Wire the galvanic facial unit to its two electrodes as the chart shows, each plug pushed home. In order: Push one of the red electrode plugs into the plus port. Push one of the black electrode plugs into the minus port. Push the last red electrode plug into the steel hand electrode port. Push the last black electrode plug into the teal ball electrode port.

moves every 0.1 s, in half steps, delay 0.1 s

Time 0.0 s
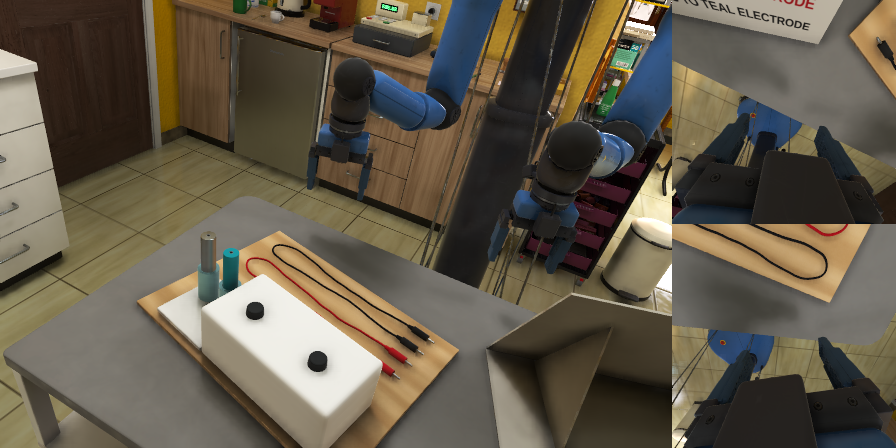C533 R516619464500600500401500517094e572585515 L601619420500600500401500517094e656577475

hold
B501496497
B505487488
B509474476
B513462465
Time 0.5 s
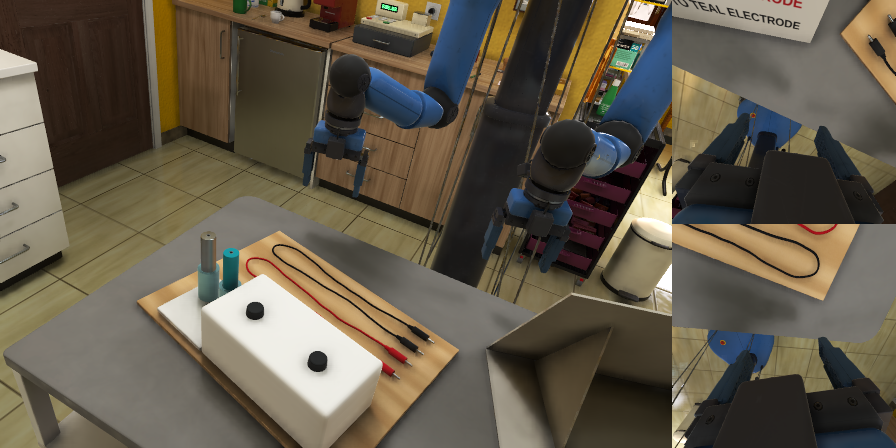C533 R512618466499600500402499519094e569585516 L595618420499600500402499519094e653577474

B516453456
B518446450
B518443447
B518443447
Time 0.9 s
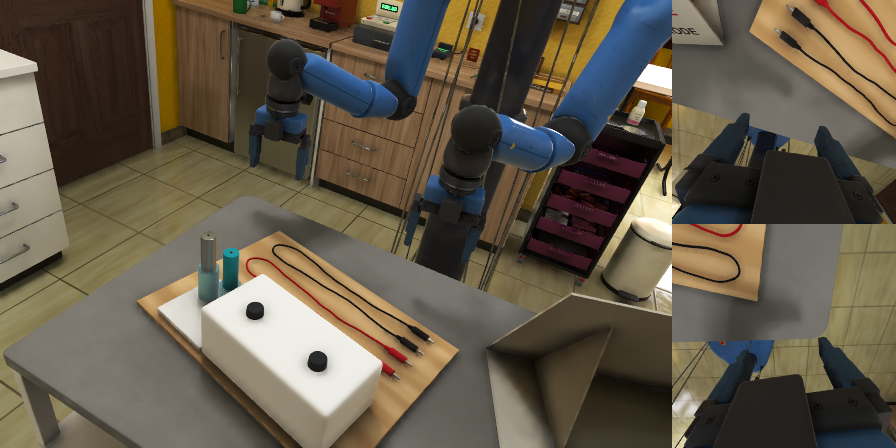C533 R479619480500600500406500533094e547585521 L556619423500600500406500533094e625577469

B517447450
B515453455
B512462463
B509473474
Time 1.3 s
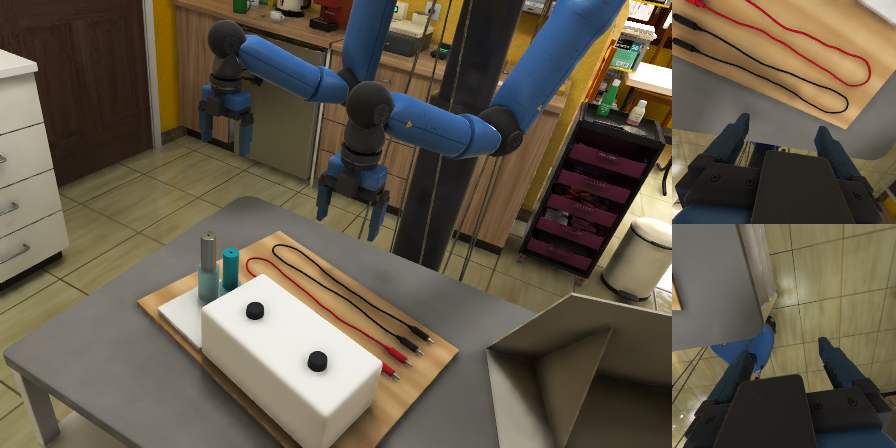C533 R450619501501600500411500546094e522585532 L517619434500600500411500546094e591577469

B505485486
hold
hold
hold
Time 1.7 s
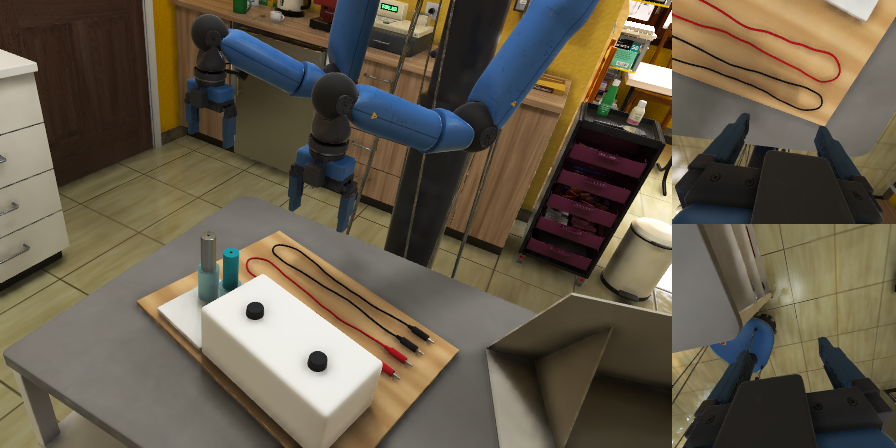C533 R443619507501600500413501550094e514585537 L508619437500600500413500549094e579577470

hold
hold
hold
hold
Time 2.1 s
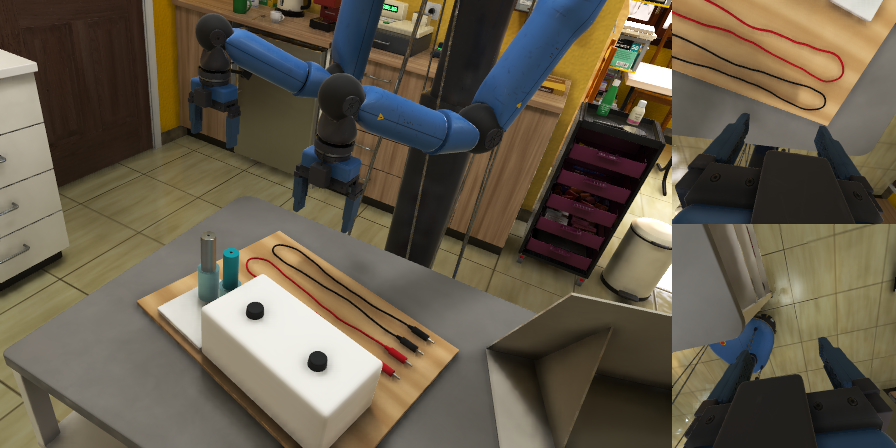C533 R444619507500600500413500549094e514585536 L509619437500600500413500549094e580577470

hold
hold
L510500482498490499493
L515504465496480499482
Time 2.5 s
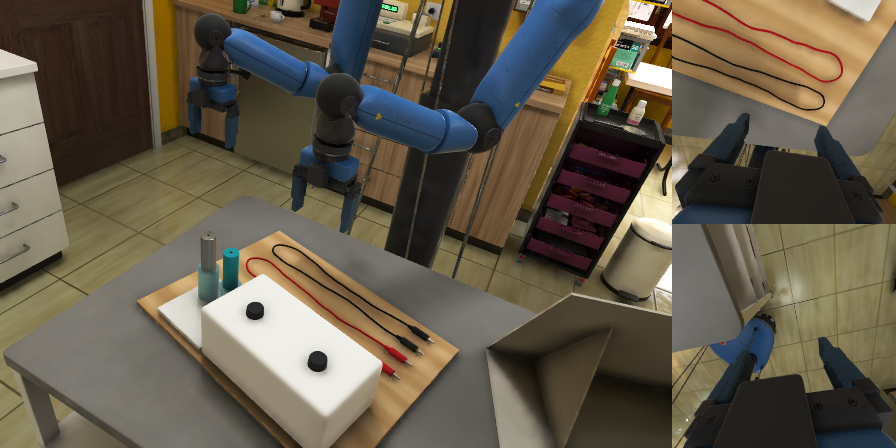C533 R444619507500600500413500549094e514585536 L509619436500600500413500549094e580577470

L521506448494472500500
L526506439492466499472
L529506434492464498500
L529506434492464498488
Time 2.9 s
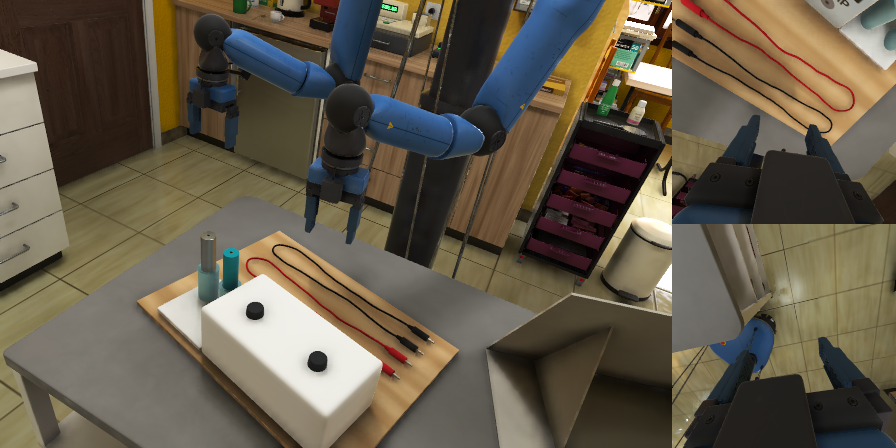C533 R444619507500600500413500549094e514585536 L514620425501600495404503527066e581577467

L529504434492464500500
L529506434492464499490
L529506436492464499500
L529506436492464499489
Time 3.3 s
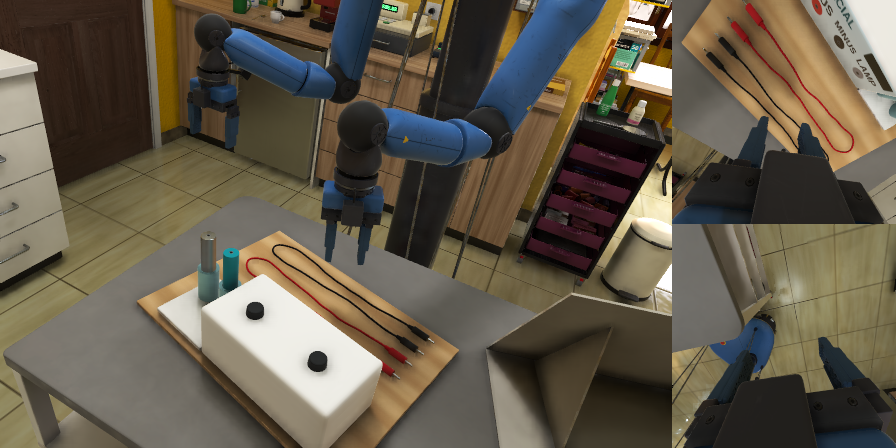C533 R444619507500600500413500549094e514585536 L521621410504599491400504500044e582576463

L529506434492464498500
L529506436492464498497
L529504436492466499500
L529504436492464499500
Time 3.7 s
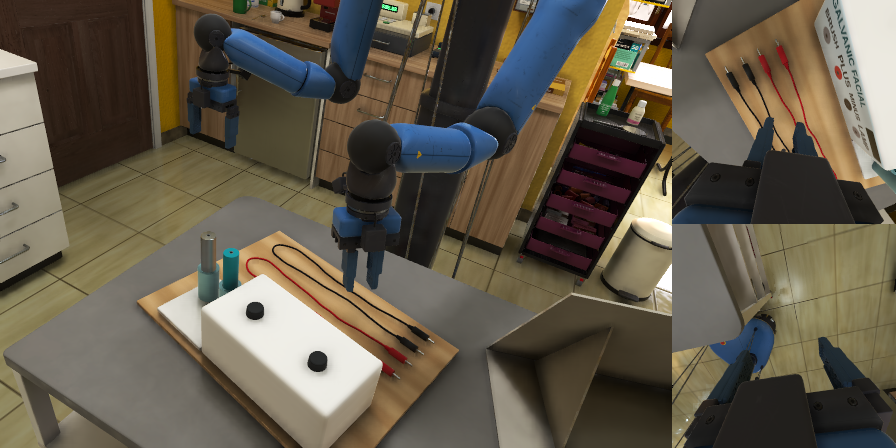C533 R444619507500600500413500549094e514585536 L527623395509599487404505472030e581574457

L531508436490464499500
L531510436492464498500
L528516438492464498500
L527522441492464499500
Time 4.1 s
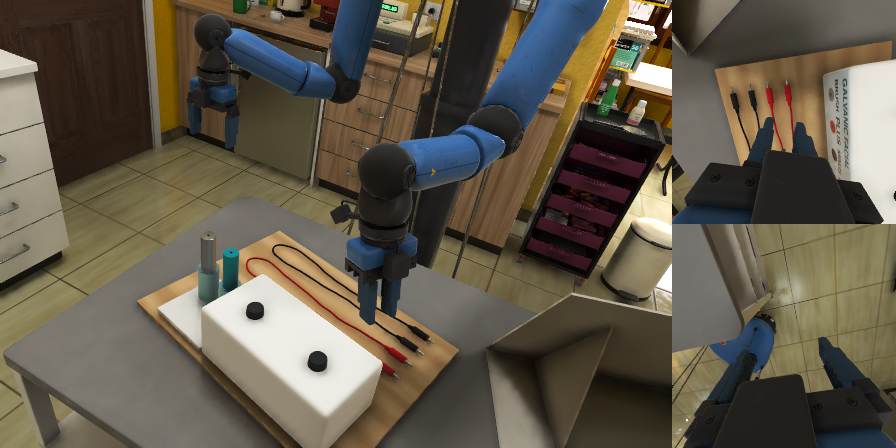C533 R444619507500600500413500549094e514585536 L534625381514598484416503446030e580571450

L522532457492468499500
L515538471492472499500
L507534485494480500500
L501524496496486499500
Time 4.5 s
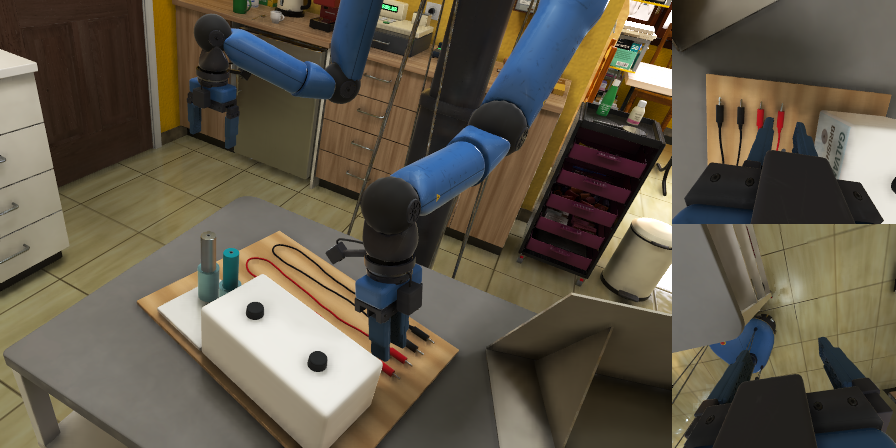C533 R444619507500600500413500549094e514585536 L538633372518597483431500428030e578566444

L499512502
hold
hold
hold
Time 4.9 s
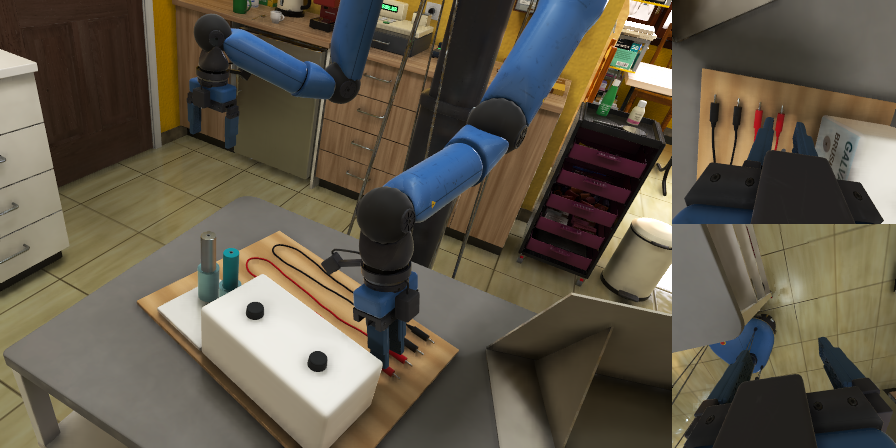C533 R444619507500600500413500549094e514585536 L538635372520596483434500425030e577565443

hold
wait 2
L501512504500498500494
L502524507
L502528507501498503500
